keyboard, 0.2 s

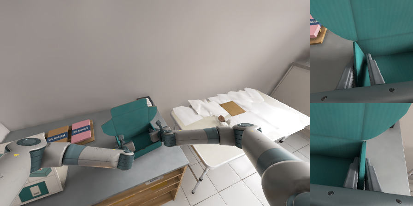R -22 695 563, -39 59 70, 88 1 47, 14. L -227 687 451, -37 59 72, 89 -1 46, 26. Base. Camera 719, 0 62 78, 100 0 0

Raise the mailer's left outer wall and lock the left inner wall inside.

R> x1 L> x13
